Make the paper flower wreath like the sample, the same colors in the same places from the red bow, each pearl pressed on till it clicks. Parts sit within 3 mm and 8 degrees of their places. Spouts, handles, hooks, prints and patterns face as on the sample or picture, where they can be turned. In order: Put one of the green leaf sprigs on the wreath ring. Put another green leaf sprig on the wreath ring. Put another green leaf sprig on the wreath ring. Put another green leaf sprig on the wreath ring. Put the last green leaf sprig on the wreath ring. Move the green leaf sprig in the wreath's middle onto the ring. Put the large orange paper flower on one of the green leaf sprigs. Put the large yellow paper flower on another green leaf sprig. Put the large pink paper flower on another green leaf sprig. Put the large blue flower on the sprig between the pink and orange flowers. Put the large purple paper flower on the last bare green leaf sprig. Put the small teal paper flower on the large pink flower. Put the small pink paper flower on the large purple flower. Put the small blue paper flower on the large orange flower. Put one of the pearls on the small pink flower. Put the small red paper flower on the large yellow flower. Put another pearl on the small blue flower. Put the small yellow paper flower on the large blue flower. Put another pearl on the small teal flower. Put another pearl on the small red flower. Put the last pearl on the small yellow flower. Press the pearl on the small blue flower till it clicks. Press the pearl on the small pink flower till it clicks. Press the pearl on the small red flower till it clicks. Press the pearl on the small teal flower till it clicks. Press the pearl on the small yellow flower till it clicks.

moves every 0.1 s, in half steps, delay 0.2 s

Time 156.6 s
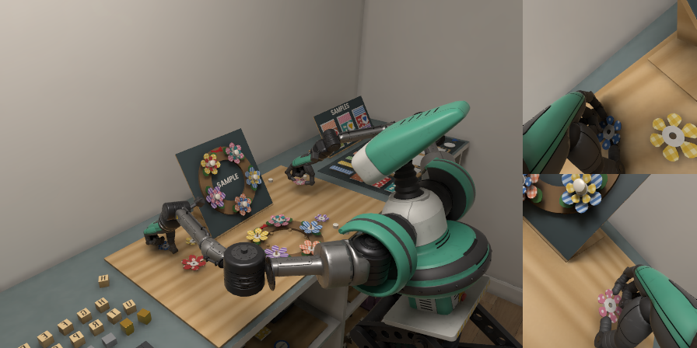C527 R532686599499600502408498539023t517520606i517572607m506544570r490541562l479539557e640633603 L419700527499600501575502433029t516483607i516422608m507456574r490460566l478460559e487652441

R491502409497442500500e483500501
R482502411499442498500e467494501
R475500412499442498500e452496501
R469500412497442500500 Lt501503500
R466500414497442500500
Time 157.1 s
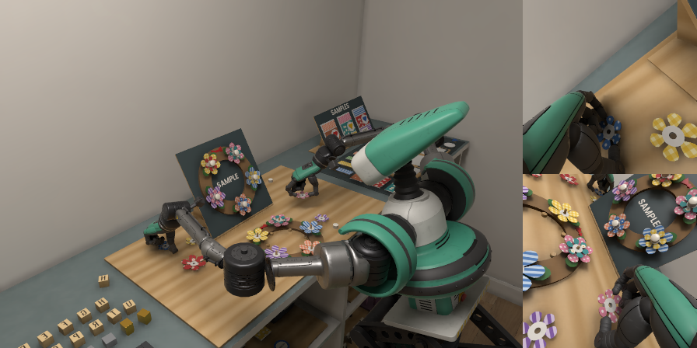C527 R530686575499600501401499486023t517520606i517572607m506544570r490541562l479539557e634633604 L419700527499600501575502433029t516483607i516422608m507456574r490460566l478460559e486652441

R465500415497442500500 Lt500503500
R465502415498444501500
R466502414500444500500e418512484 Lt500504500
R466500414500444500500e411514477
R465500415498442501500e409520471
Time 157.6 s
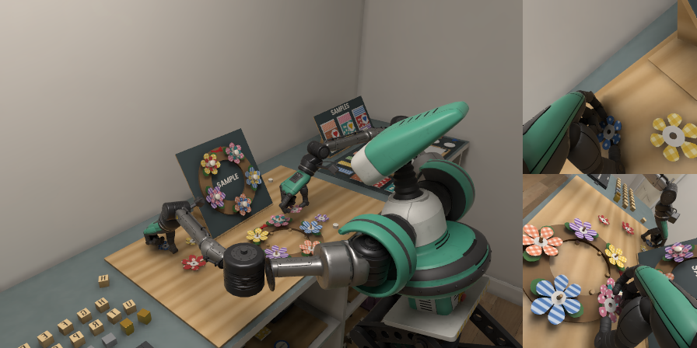C527 R522686553499600499419499441023t517520606i517572607m506544570r490541562l479539557e618636603 L419700527498600501575502433030t516484607i516422608m507456574r490460566l478460559e486652441

R466502417498442501500e408524464
R466500417500444500500e407524452 Lt501502500
R465500415500444500500e408522441
R467502416498444501500e412520433
R468502420498448501500e419516426
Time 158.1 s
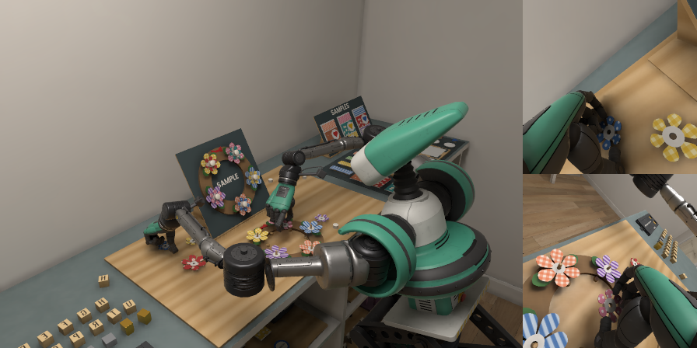C527 R512686528500600499467499406023t517520606i517572607m506544570r490541562l479539557e588642590 L419700527499600501575502433031t516485607i516422608m507456574r490460566l478460559e486652441

R471500433500456500500 Lt501501499
R477500446500464500500
R485500463500474500500
R491500479501486502500 L500506500
R495500491501494502500
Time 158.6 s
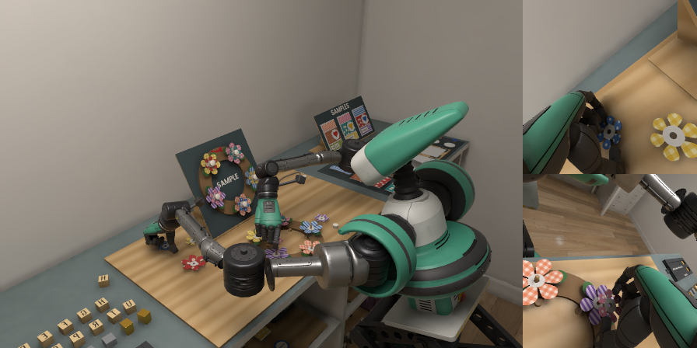C527 R504686509501600498509498400023t517520606i517572607m506544570r490541562l479539557e571646572 L419700527499600501575502433030t516484607i516422608m507456574r490460566l478460559e486652440

Lt500501500
hold
hold
Lt500501499
R501502502
R505504503 Lt500500499
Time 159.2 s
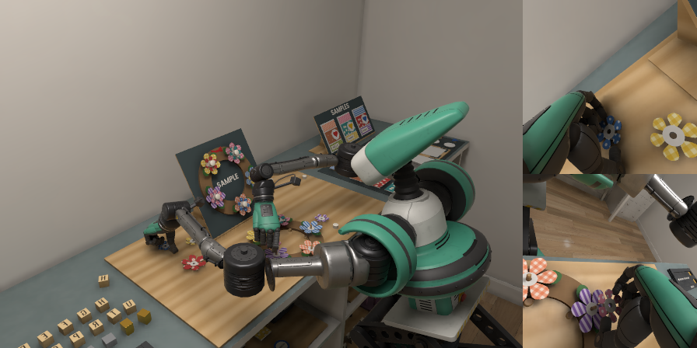C527 R504686507500600499513499401023t517520606i517572607m506544570r490541562l479539557e570646570 L419700527499600501575502433031t516485607i516422608m507456574r490460566l478460559e486652441

R509510505
R511514507
R509516505
R507514502
R501512502
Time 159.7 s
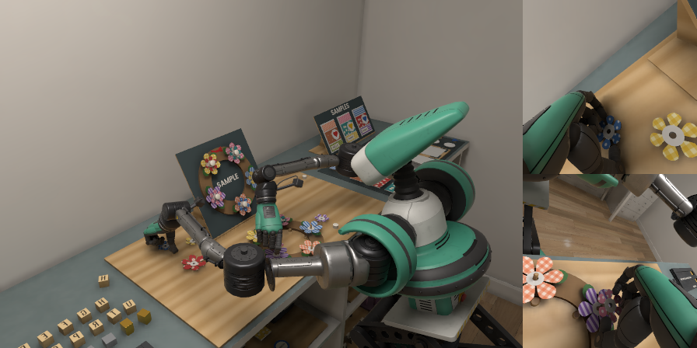C527 R506689508500600499513499401023t517520606i517572607m506544570r490541562l479539557e571647573 L419700527499600501575502433030t516484607i516422608m507456574r490460566l478460559e486652441

R498510501t498501500
R500510500 Lt500501500
R500510500
R500512500
R498510501 L500500500
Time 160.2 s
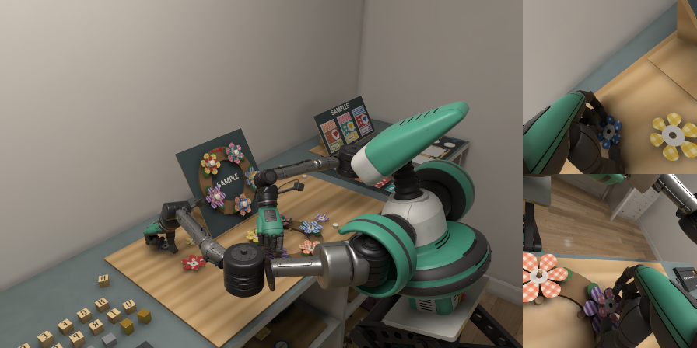C527 R506692509500600499513499401023t515520606i517572607m506544570r490541562l479539557e571649574 L419700527499600501575502433030t516484607i516422608m507456574r490460566l478460559e486652441

R498508501t501500500i500499500 L500498500t500498500i500502500
R500504500t501500500 L500496500t501495500i501504500
Rt500499500i500501500
Rt499499500i500501500 Lt501495500i501505500
Rt499498500i500502500 Li500505500
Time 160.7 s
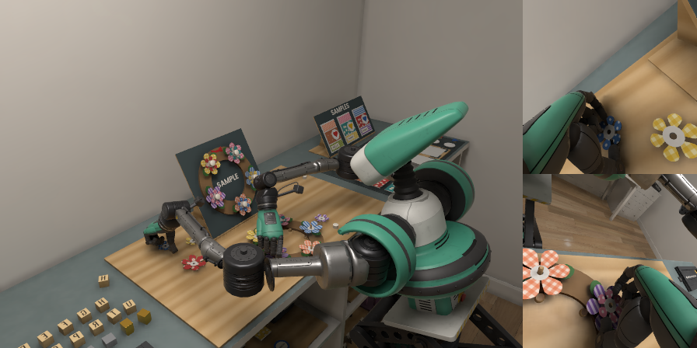C527 R506694509501600499513499401023t516520607i517573608m506544570r490541562l479539557e571650574 L419700527499600501575502433025t517480607i517425608m507456574r490460566l478460559e486652441

Rt498497500i500503500 Lt500502500i500501500
Rt499497500 Lt499501499i500501499m500500499r500500499l501500499
Rt500498500i499502500m500500501r500500501l500500501 Lm500500498r500500498
Rt501500500m500500503r500500502l500500502 Lt500498499i500502499m500500497r500500497l500500498
Rt501500500
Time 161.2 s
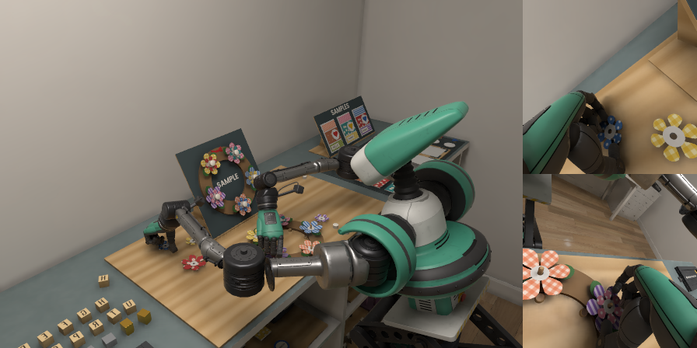C527 R506694509501600499513499401029t515516607i516576608m506544571r490541562l479539557e571650574 L419700527499600501575502433024t516481606i517427607m507456573r490460565l479460559e486652440

R500498500i500501500r500500502
R500490500t501500500m500500501l500500501e497490497 Lr500499499
R503480500500498500500t501502500i500497500m500500501r500499502e502484499 Ll501500499
R508468504t501505500i501495500e507480505 L500494500
R517460512500498500500 L502484499
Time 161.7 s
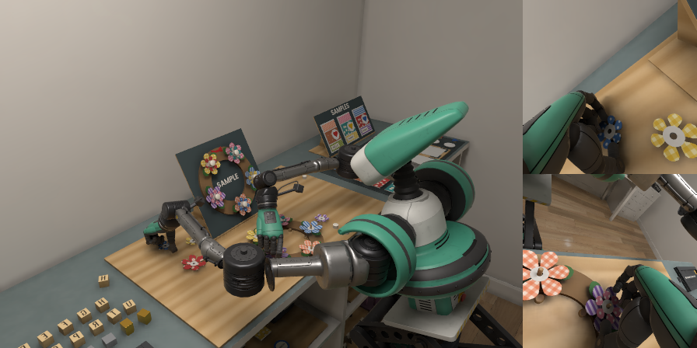C527 R506693509501600499513499401029t516516607i516577608m506544573r490541565l478539559e571649574 L419700527499600501575502433022t517479606i517428607m507456571r490459563l478460557e486652440

R537462527500496500500t501505500i501495500 L502468499500506500500
R557470541500496500500i500496500 L506452498500514500500
R574484553500494500500e557494564 L521448491500524500500
R582492560500494500500e567498567 L539454481500536500500
R586496561500494497500t500499500e573502564 L561466471500546500500
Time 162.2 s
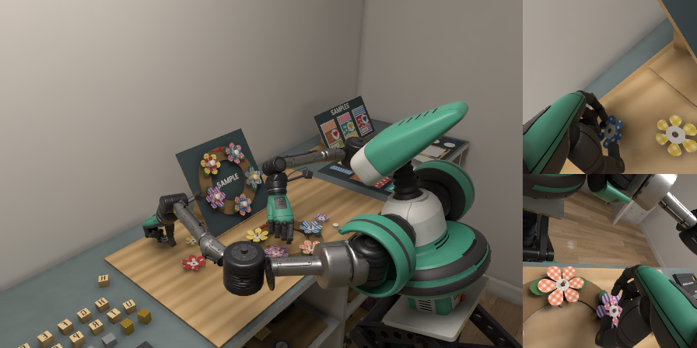C527 R518684517500600499517499402018t517523607i517569608m506544574r490540566l478539559e581644585 L421691526499600501567502426022t517479606i517428607m507456571r490459563l479460556e487650439

R588500560500494497500t499500499i500498499m500500499r500501498l501500499e575506557 L578478462500554500500
R589500562502494499500i500499500m500500501r500501500l501500500e581508552 L587490458499558498500
R587498563502492499500i500499500m500500499e586506546 L590494458500560497500
R587500563500492497500t500501500i500499500m500500499r500500499l500500499e590508540 L592500458500560497500
R587502563500494497500t501502500i500501500m500500501r500499500l500500501e592510534 L592502461499560498500
